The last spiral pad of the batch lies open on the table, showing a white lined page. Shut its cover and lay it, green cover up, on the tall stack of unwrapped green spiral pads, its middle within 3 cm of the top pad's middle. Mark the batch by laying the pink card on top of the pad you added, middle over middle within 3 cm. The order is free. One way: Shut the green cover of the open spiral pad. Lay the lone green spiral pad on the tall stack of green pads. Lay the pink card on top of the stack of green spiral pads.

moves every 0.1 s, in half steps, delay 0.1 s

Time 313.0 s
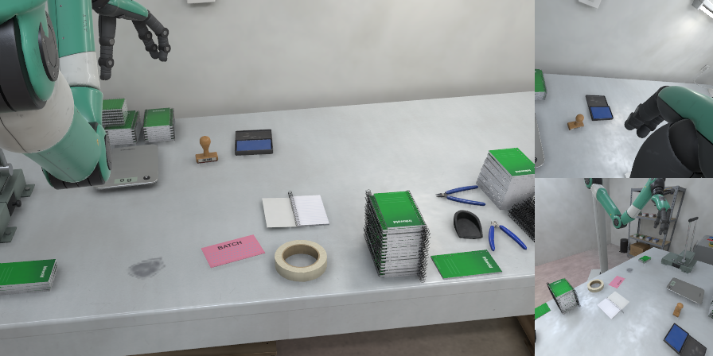C531 R426616566500600500564500577119t521486652i530630654m506630655

hold
Rt509505502i500504498m500501500
Rt546532501i502518492m500511498
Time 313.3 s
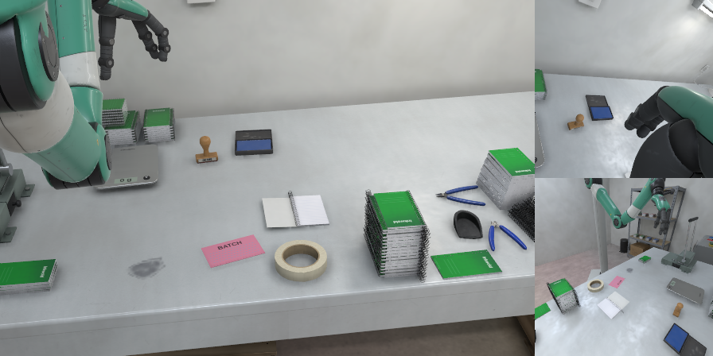C531 R426616566500600500564500577119t522487652i530630654m506630655

Rt571569484i504529484m500528494
Rt560598459i506534476m500542485
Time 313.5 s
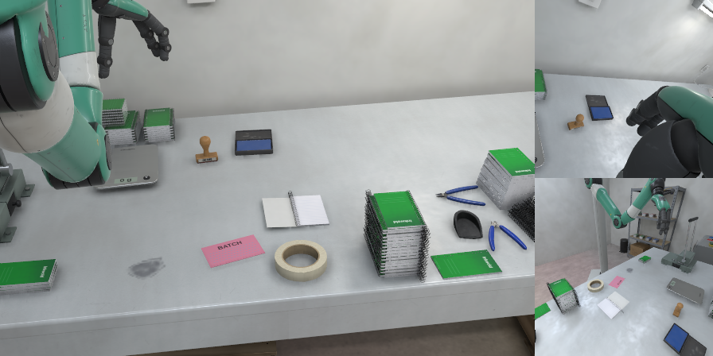C531 R426616566500600500564500577115t554505655i531642648m506638654

Rt511604443i506530473m501543476
Rt478574456i504520481m501523484
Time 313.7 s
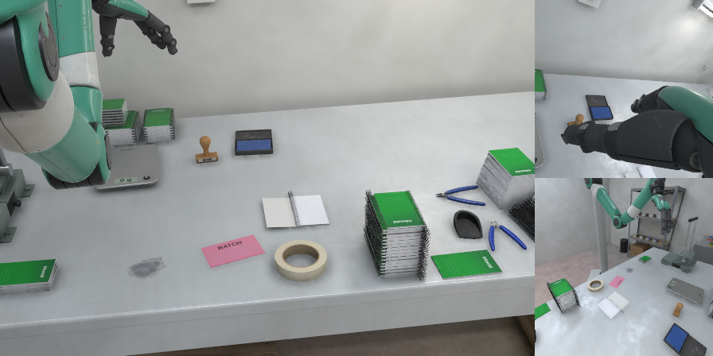C531 R426616566500600500564500577073t602572625i535662636m506669644

Rt477534480i501507493m500512489
Rt487509497i501503497m500502498
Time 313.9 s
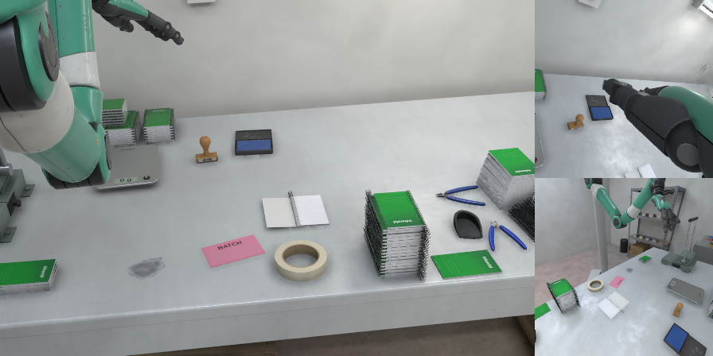C531 R426616566500600500564500577037t583621595i537673625m506684632

Rt494496508i502492508m500472518
Rt489486517i503478517m500402521
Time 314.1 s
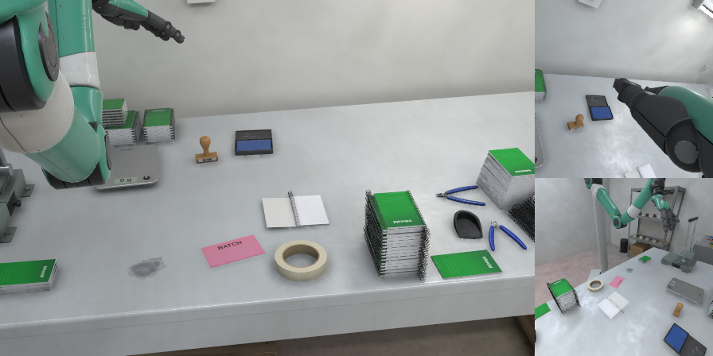C531 R426616566500600500564500577034t577624595i537673625m506685631

Rt480478519i502468522m501372472
Rt472481513i501475514m502407429
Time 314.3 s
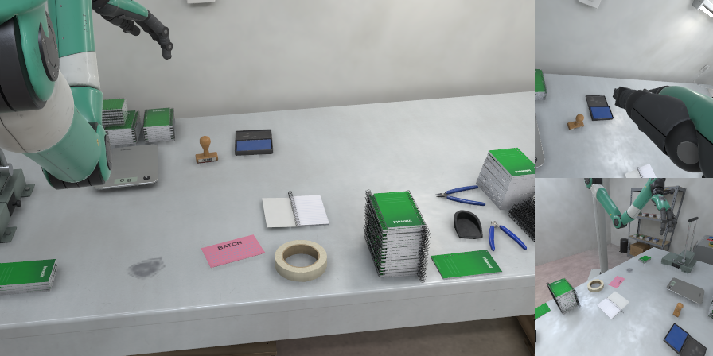C531 R426616566500600500564500577014t572619604i539663634m506643654

Rt479489505i500486507m501466436
Rt490493502i500494502
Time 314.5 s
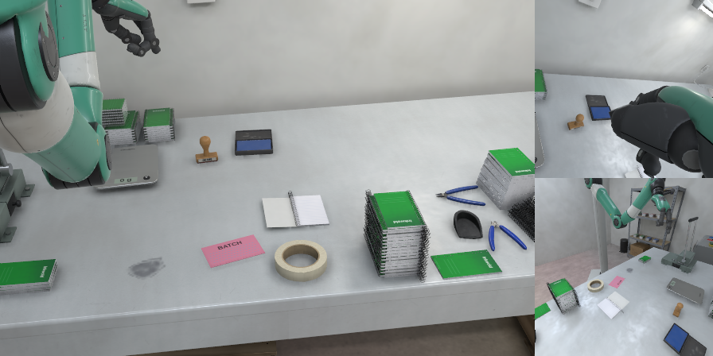C531 R426616566500600500564500577000t550602616i540640648m508550596

Rt497497499i500497501m500500492
Rt500496501
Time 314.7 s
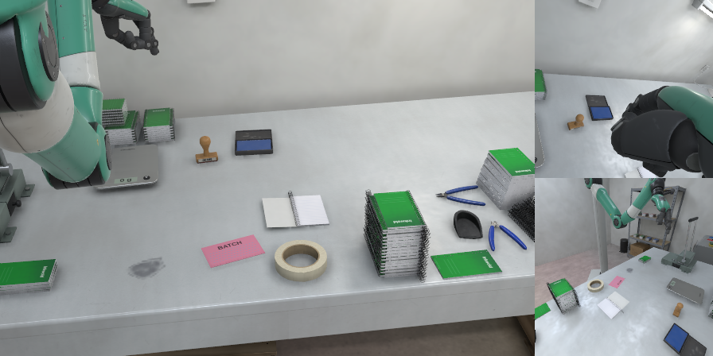C531 R426616566500600500564500577000t545599617i540637649m508550583

R509512496
R524532489501502497500
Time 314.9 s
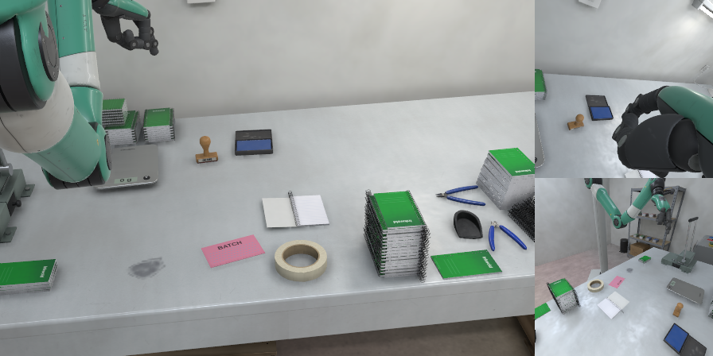C531 R427616566500600500564500577000t544597617i540636649m508550580

R538554483505506496500
R548568479506508495500
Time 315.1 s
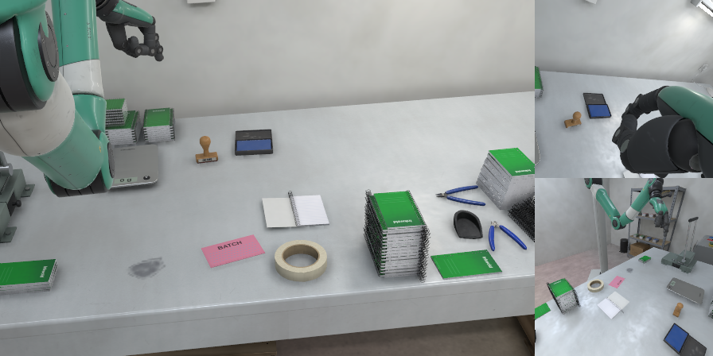C531 R430620564501600501565499576000t545596617i540636649m508550580

R551578477506510493500
R551582477507510490500
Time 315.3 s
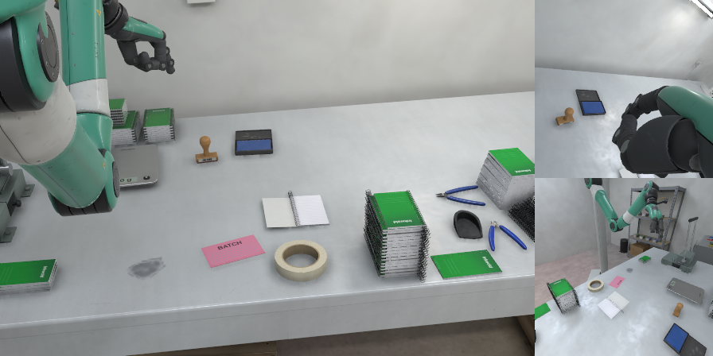C531 R434626563503600503567496575000t545596617i540636649m508550580

R551584477507512490500
R548584479509512490500
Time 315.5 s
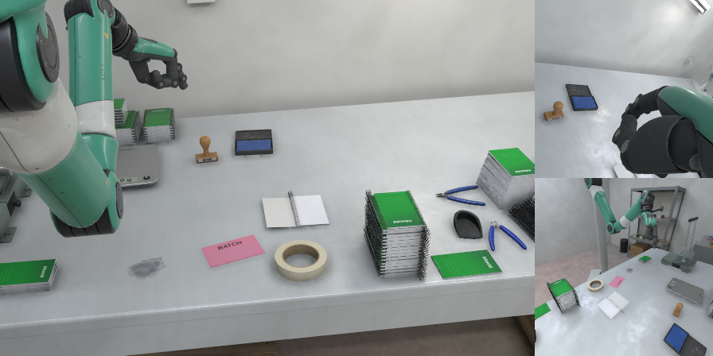C531 R441638560507600505570491571000t545596617i540636649m508550580

R546588480509512490500
R543590479509512490500
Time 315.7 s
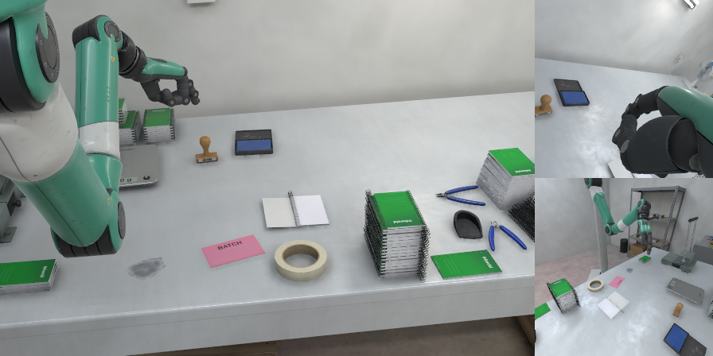C531 R447647557511599508573486567000t545596617i540636649m508550580

R539590480509512490500
R536592482509512490500
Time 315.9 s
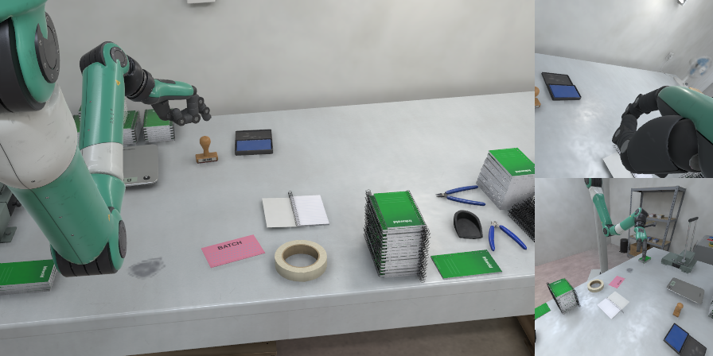C531 R451655556514599510575483564000t545596617i540636649m508550580

R533594485509514490500
R531594486509512490500
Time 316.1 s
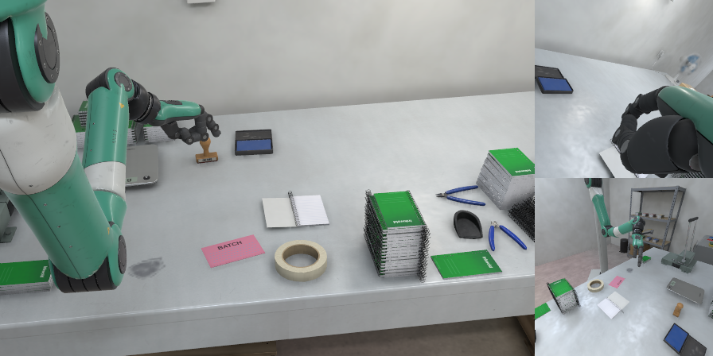C531 R455665554518598512577478560000t545596617i540636649m508550580

R528594485509510491500
R527596486508510492500
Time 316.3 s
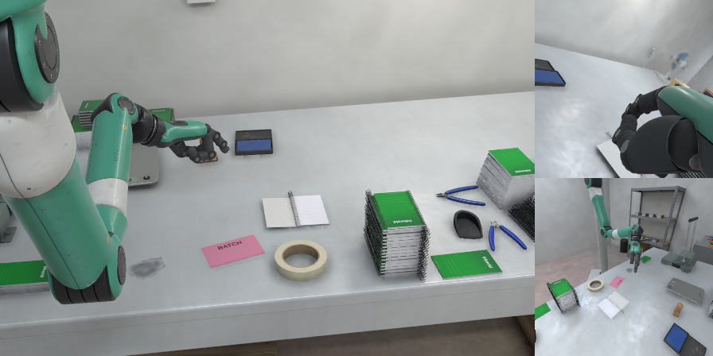C531 R459675553523596514579474555000t545596617i540636649m508550580

R522594490506510493500
R520588491506508493500
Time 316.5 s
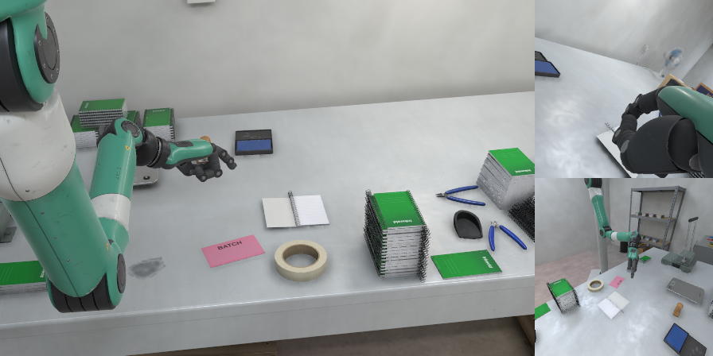C531 R463689551527595516581469551000t545596617i540636649m508550580

R516578493505504496500
R513566494
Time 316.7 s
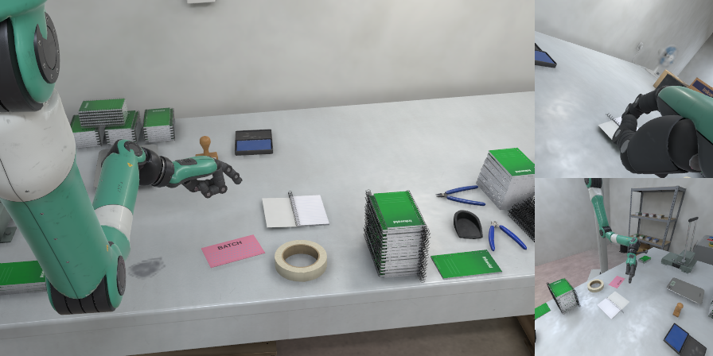C531 R465698550529594517581466548000t545596617i540636649m508550580

R511552495
R507538497
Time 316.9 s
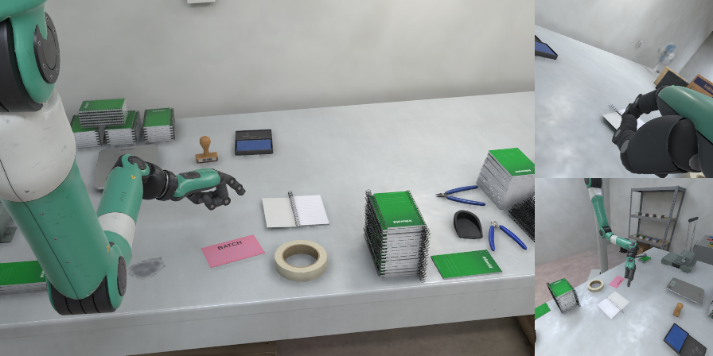C531 R466705549529594517581466548000t545596617i540636649m508550580

R504522498
hold
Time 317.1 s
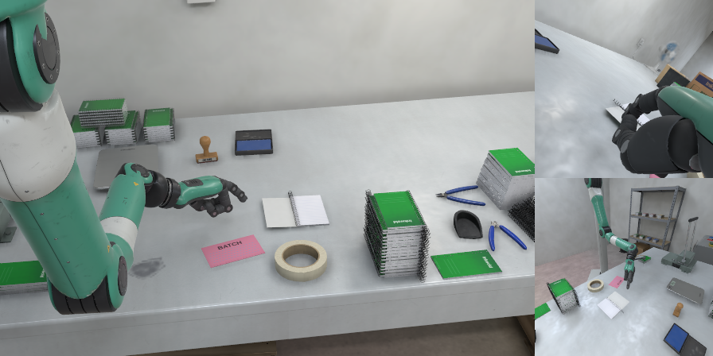C531 R467708549529594517581466548000t545596617i540636649m508550580

hold
hold
R500500500
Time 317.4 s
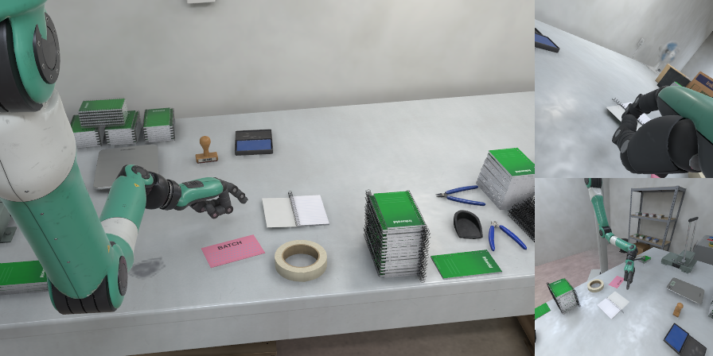C531 R467709549529594517581466548000t545596617i540636649m508550580

R502502499
R502506499
R503510501
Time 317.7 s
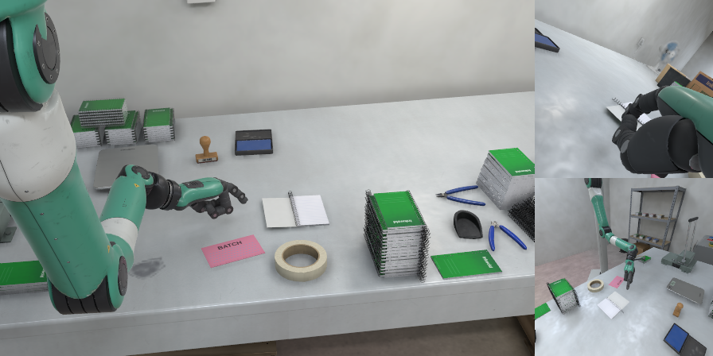C531 R467710549529594517581466548000t545596617i540636649m508550580

R503510501
R504510500
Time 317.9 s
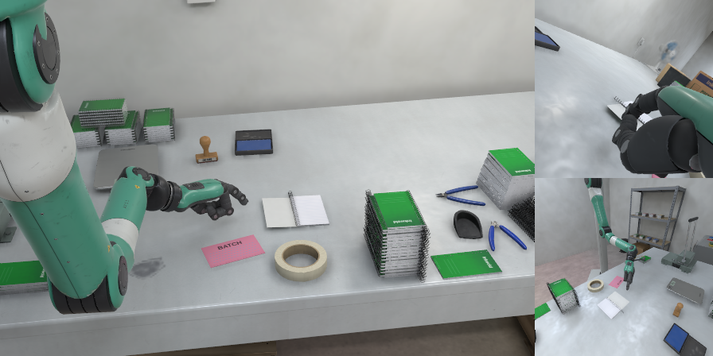C531 R467711549529594517581466548000t545596617i540636649m508550580

R504510500
R503508501
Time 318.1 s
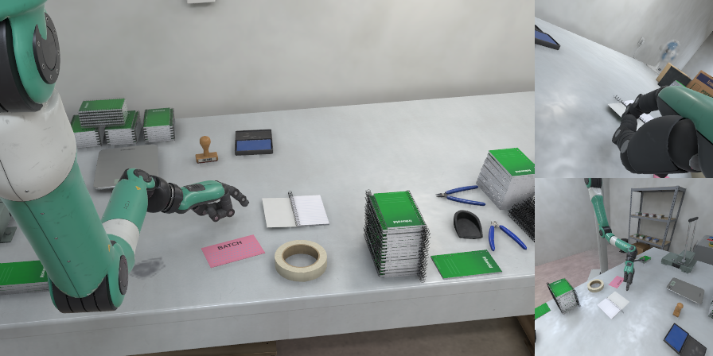C531 R468712549529594517581466548000t545596617i540636649m508550580

R503508501
R504510500
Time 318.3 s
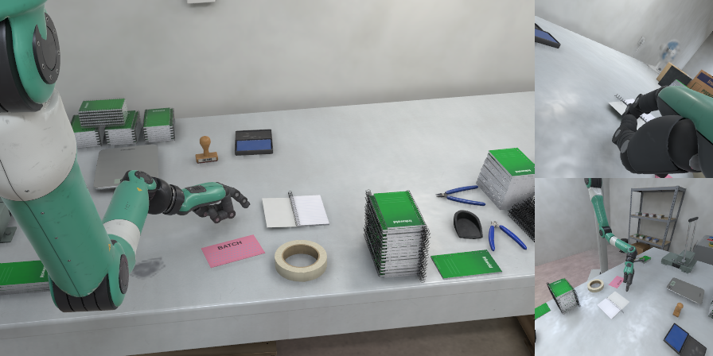C531 R468713549529594517581466548000t545596617i540636649m508550580

R504510500
R503510501
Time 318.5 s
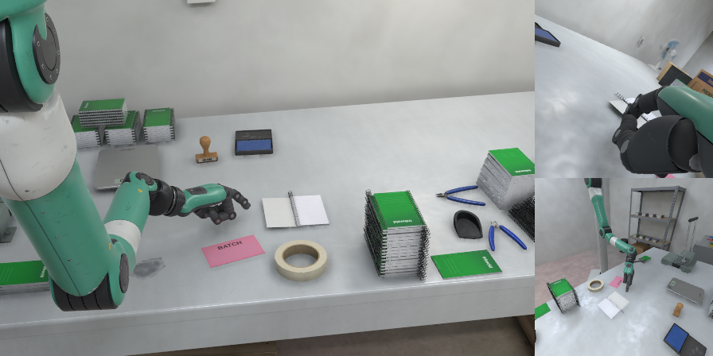C531 R468714549529594517581466548000t545596617i540636649m508550580

R503510501
R504510498
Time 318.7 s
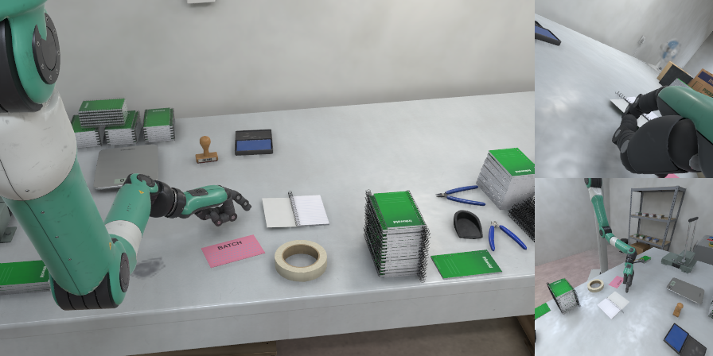C531 R469715549529594517581466548000t545596617i540636649m508550580

R504510498
R504510500
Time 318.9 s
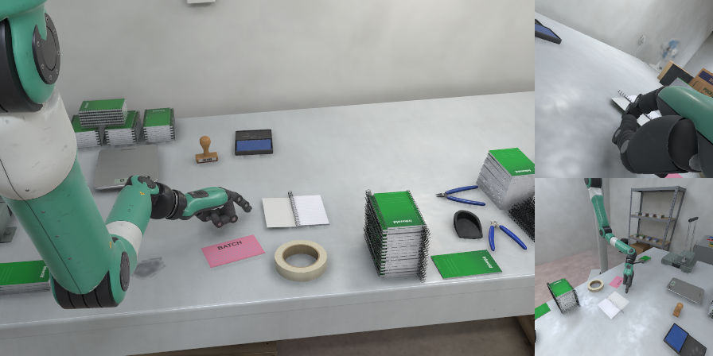C531 R469716549529594517581466548000t545596617i540636649m508550580

R504510500
R504510500
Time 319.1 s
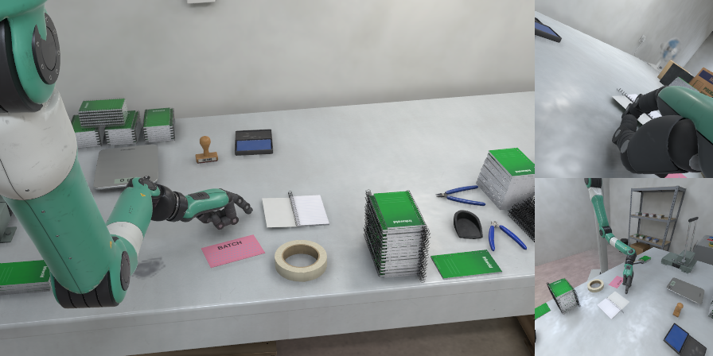C531 R470717549529594517581466548000t545596617i540636649m508550580

R503508501
R503508501
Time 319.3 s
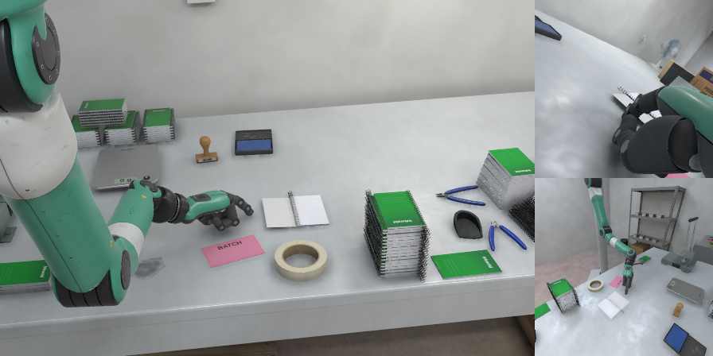C531 R470718549529594517581466548000t545596617i540636649m508550580

R504510498
R504512498
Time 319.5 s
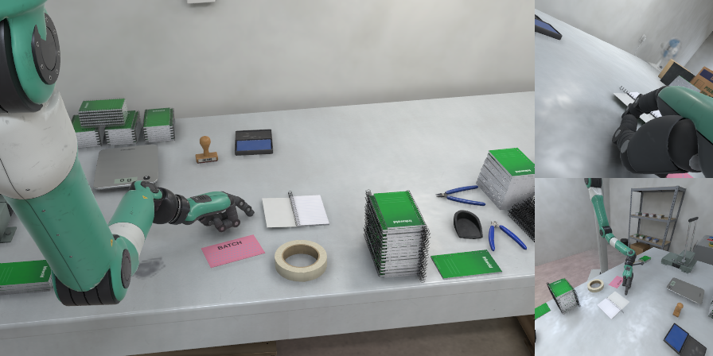C531 R470719549529594517581466548000t545596617i540636649m508550580

R504514498
R500500500500500500500
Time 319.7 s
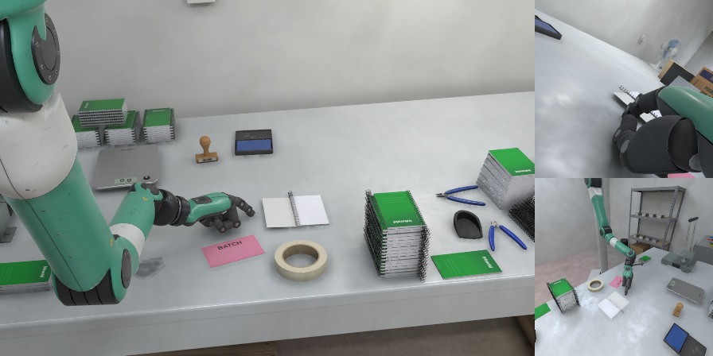C531 R471720549530594518581465547000t545596617i540637649m508550580

hold
Ri500497502
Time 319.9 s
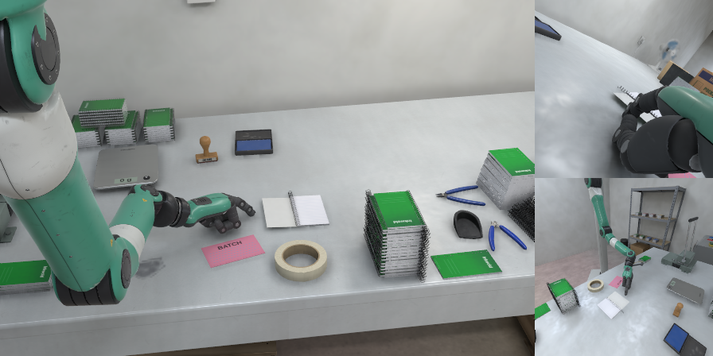C531 R471720549531593519581464547000t545596617i540638649m508550580

R500500500
hold
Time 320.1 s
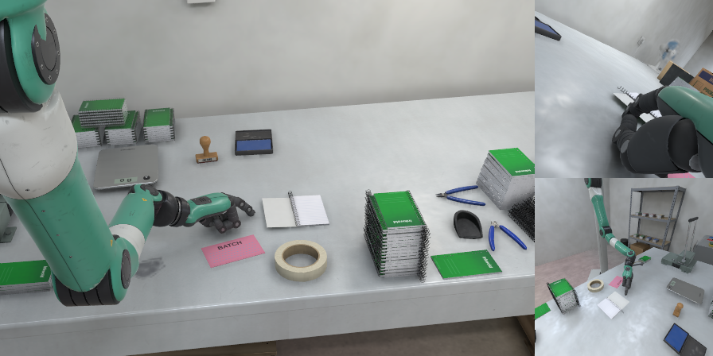C531 R471720549530593519581464547000t545596617i540637649m508550580

hold
R507500501496500502500i500499500
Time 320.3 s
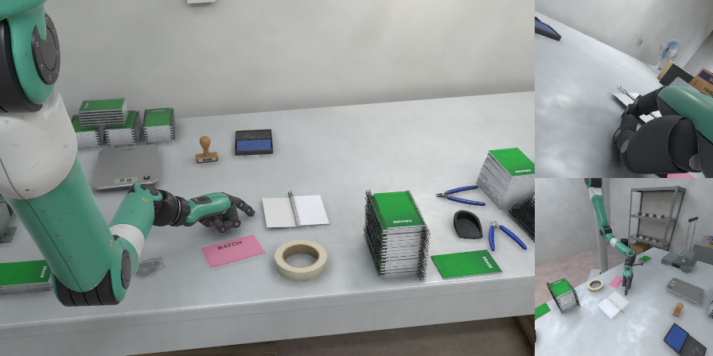C531 R471720549530593518581464547000t545596617i540637650m508550580

R516498502495500504500
R521498502
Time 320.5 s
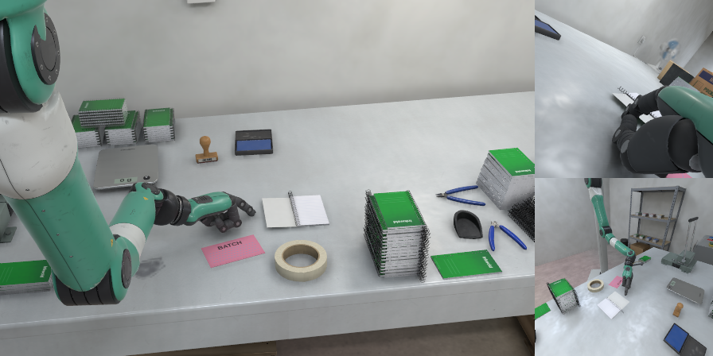C531 R472719550530594517581465548000t545596617i541636650m508550580

R521498502i499498501
R522494501
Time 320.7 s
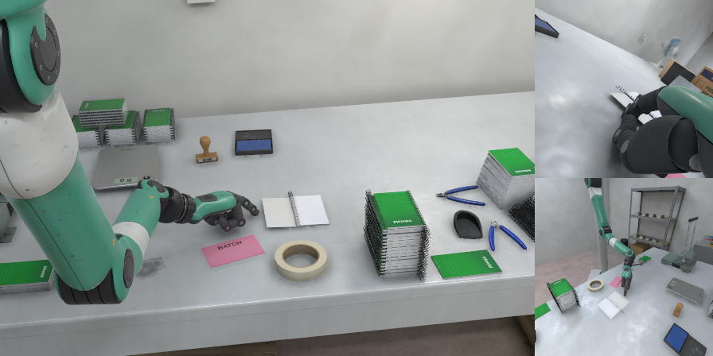C531 R474719550529594517581467548000t545596617i541636650m508550580

R522486501
R525474502
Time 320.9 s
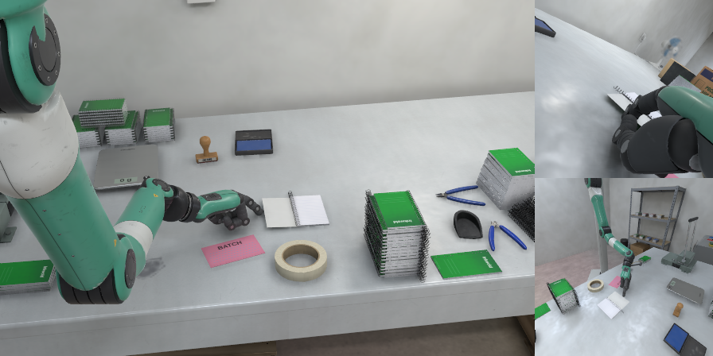C531 R476718550529594517581467548000t545596617i540635650m508550580

R532464503i500501499
R541462504
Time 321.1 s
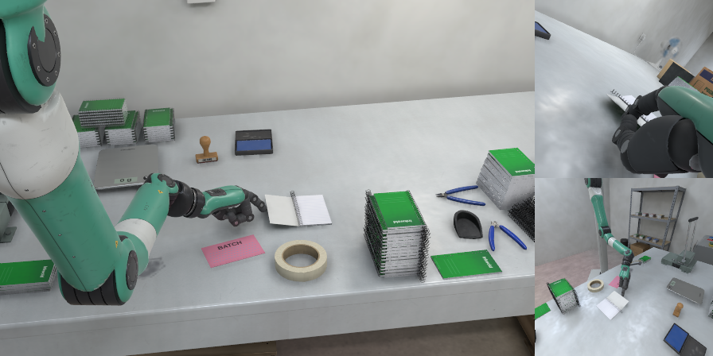C531 R479715550529594517581467548000t545596617i540635651m508550580

R548464505
R558474507
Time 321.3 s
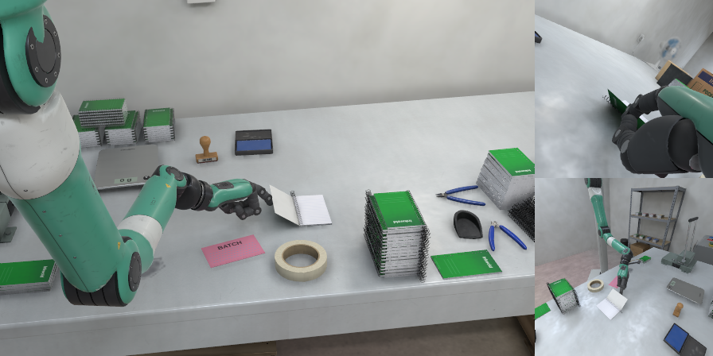C531 R484711550528594517581467548000t545596617i540635650m508550580

R561484510
R557494529498494501500
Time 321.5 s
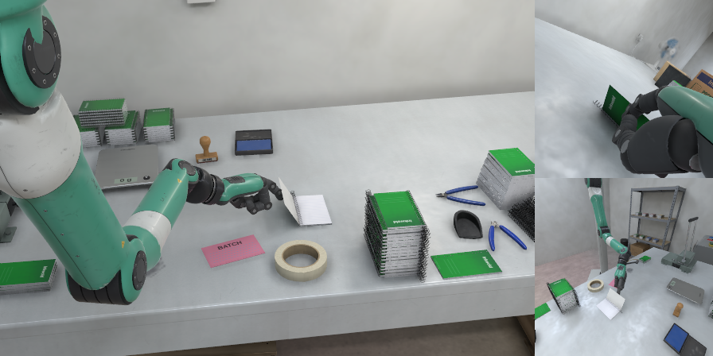C531 R491709551528595516581467548000t545596617i540636650m508550580

R549502551495486504500
R539508564494482507500
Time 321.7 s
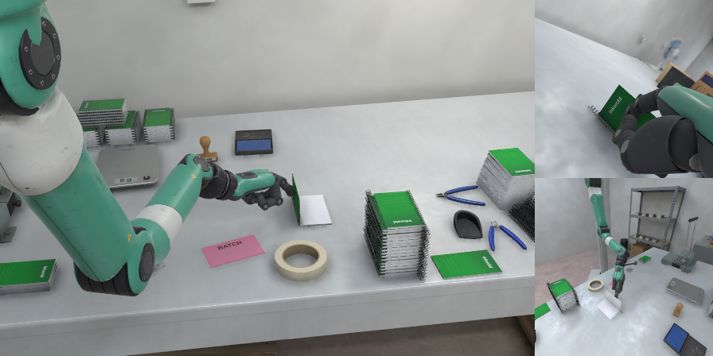C531 R497709555527595516580469551000t545596617i540636650m508550580

R530510563495482509500
R524510553496484506500
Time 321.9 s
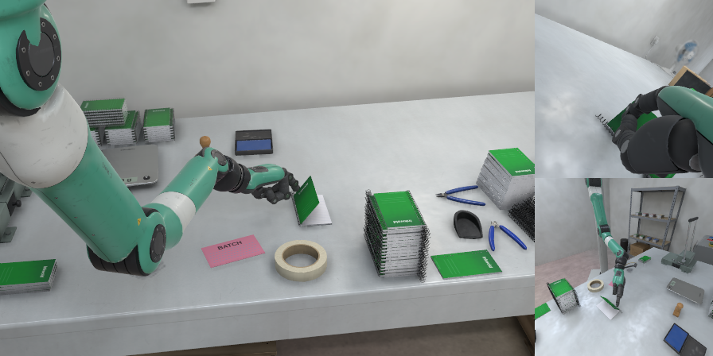C531 R500709561524596515578471556000t545596617i540636650m508550580

R515508539500490504500
R507506521501494502500
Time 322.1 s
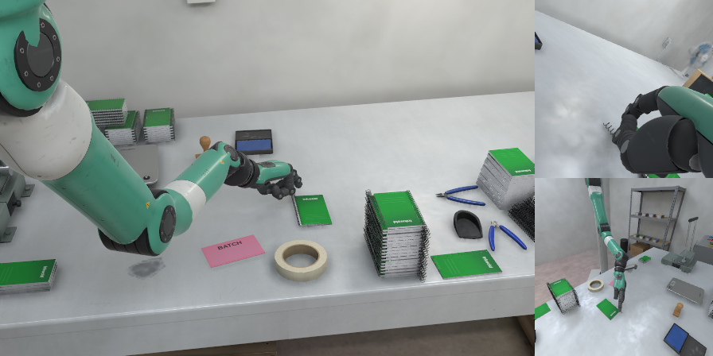C531 R503711568520597515574475562000t545596617i540636649m508550580

hold
R498500501
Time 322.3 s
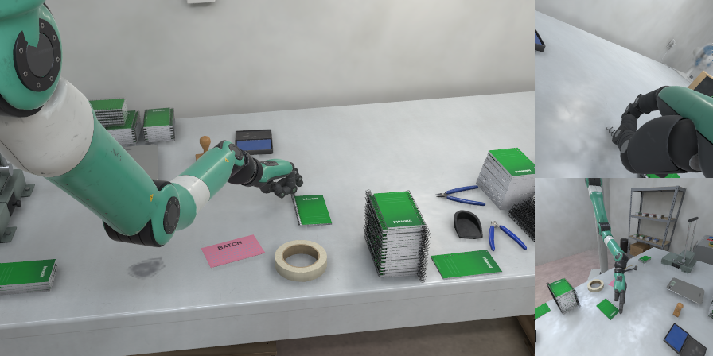C531 R504711570519597515574475563000t545596617i540636649m508550580

hold
R499502498
R502514495
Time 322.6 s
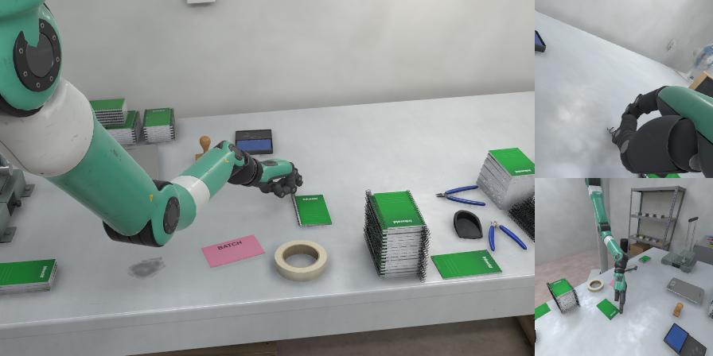C531 R504711570519597516573475563000t545596617i540636649m508550580

R505524491503502501500
R504526494
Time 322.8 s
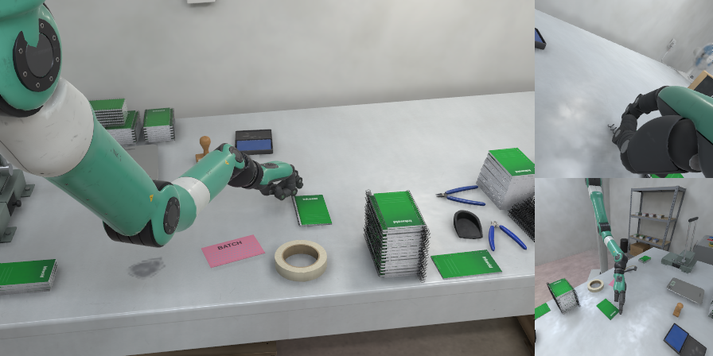C531 R504713569519597516574475563000t545596617i540636649m508550580

R500520496
R493512490
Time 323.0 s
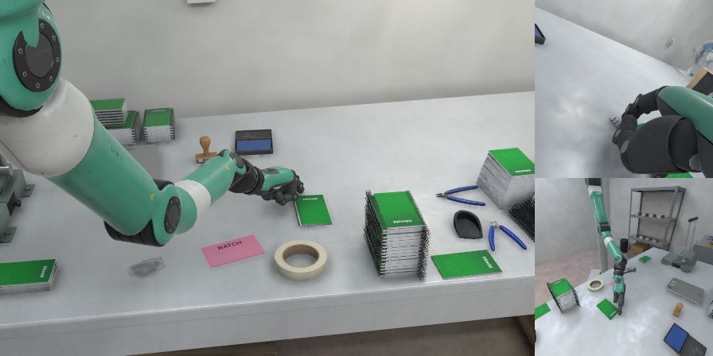C531 R504716568519597517574475562000t545596617i540636649m508550580

R487504480
R479500463
